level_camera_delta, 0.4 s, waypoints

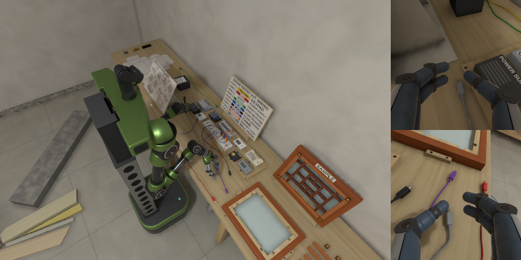R 131 1276 642, 41 64 -65, -64 -30 -70, 21, tips 0 -20 146, 12 19 146, -12 19 146. L -95 1276 1260, -16 63 76, 99 11 12, 22, tips 0 21 145, 12 -19 147, -12 -19 147. Base. Camera 1360, 0 79 62, 100 0 0

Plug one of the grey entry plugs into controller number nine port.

R498512500500500500500t500500499i500500500m500501500 L500512500501501500501t500501501i500500500m500499499 B500500500
